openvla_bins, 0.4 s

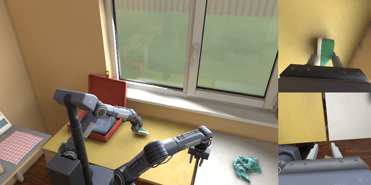R 324 403 1317, -6 83 56, 92 26 -29, 44. L 5 298 1809, 27 61 75, 28 -79 55, 45. Base. Camera 1245, -3 -85 -52

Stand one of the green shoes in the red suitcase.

128 128 128 128 128 128 102 125 132 120 168 140 119 82 128 128 128
